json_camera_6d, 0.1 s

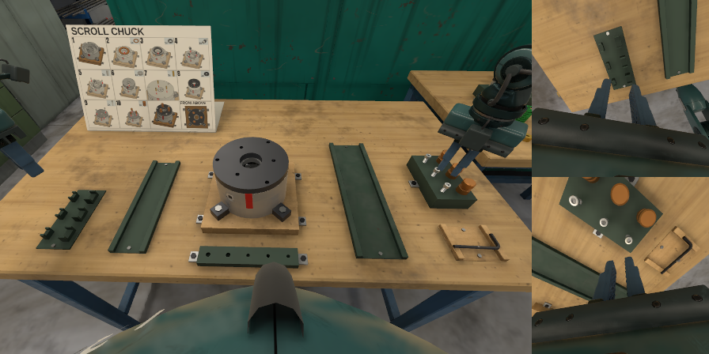R 390 -21 505, 0 69 72, 74 49 -47, 15. L -433 -21 434, 0 67 74, 86 38 -35, 29. Base. Head 2 47. Camera 1330, 0 -68 -73
{"right": {"position": [0.390, -0.021, 0.505], "rotation": [0.677, -0.532, 0.509, 0.736, 0.491, -0.466], "gripper": 0.015}, "left": {"position": [-0.433, -0.021, 0.434], "rotation": [0.515, -0.634, 0.577, 0.857, 0.382, -0.346], "gripper": 0.029}, "base": [0.000, 0.000, 0.000], "head": [0.028, 0.820]}

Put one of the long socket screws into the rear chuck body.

{"right": {"position": [0.413, -0.011, 0.515], "rotation": [0.681, -0.532, 0.503, 0.732, 0.492, -0.471], "gripper": 0.015}, "left": {"position": [-0.433, -0.021, 0.435], "rotation": [0.515, -0.633, 0.577, 0.857, 0.382, -0.346], "gripper": 0.029}, "base": [0.000, 0.000, 0.000], "head": [0.029, 0.820]}
